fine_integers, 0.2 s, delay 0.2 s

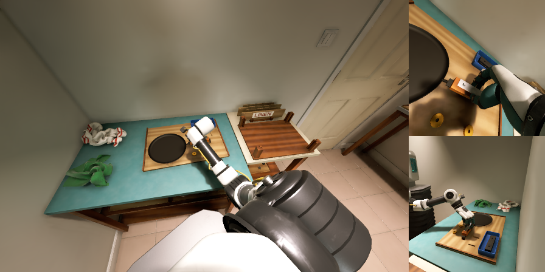R 515 -378 866, 0 0 -100, 88 -48 0, 15, tips 15 31 124, 24 61 126, 7 61 125, -10 42 56, -22 42 51. Base. Head -38 47. Camera 60 -53 1493, 53 -42 -74, -62 -79 1
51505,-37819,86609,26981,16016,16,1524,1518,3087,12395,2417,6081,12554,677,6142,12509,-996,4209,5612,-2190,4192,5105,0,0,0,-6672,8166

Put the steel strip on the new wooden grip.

51459,-37829,86439,27011,16029,-11,1726,1518,2866,12398,2414,6287,12557,682,6340,12504,-1045,4159,5672,-2155,4193,5092,2,5,1,-6649,8162
